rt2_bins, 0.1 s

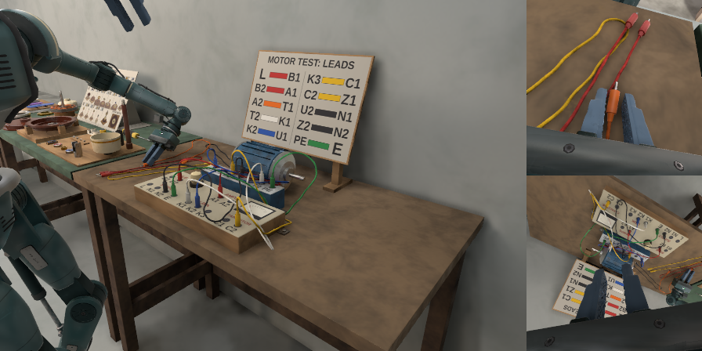R 425 -196 469, 36 34 -87, -93 19 -31, 20. L 293 420 18, -56 -51 -65, -67 74 -1, 20. Base. Camera 556 -858 456, 11 92 -37, 99 -11 0

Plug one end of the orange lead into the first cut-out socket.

0 128 128 128 128 128 128 208 128 128 128 128 128 128 209 128 128 128
